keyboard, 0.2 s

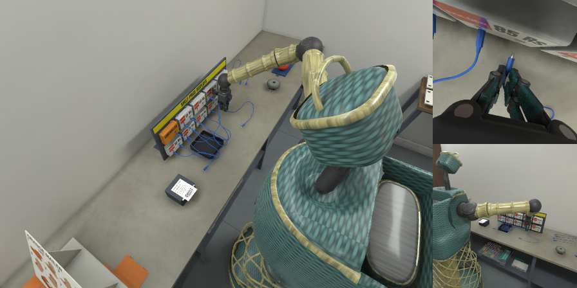R 12 1054 1082, -3 100 3, 54 -1 84, 11. Base. Camera 1912, -3 81 59, 100 4 0

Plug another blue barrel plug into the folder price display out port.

> a9 w5 x11
